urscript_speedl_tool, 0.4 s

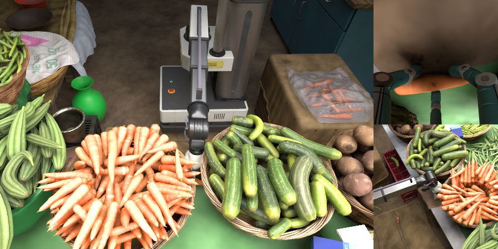R 58 971 596, -1 97 -23, 73 -15 -66, 50, tips 0 -34 146, 29 16 147, -27 16 147. Camera 991, 2 74 68, 100 -3 0

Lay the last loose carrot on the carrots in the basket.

speedl(in_tool([0.000, 0.000, 0.000, 0.00, 0.00, 0.00]), a=5)
rq_move(186)
set_thumb([0.000, 0.018, 0.001])
set_index([0.000, 0.000, 0.000])
set_middle([0.014, -0.010, 0.003])
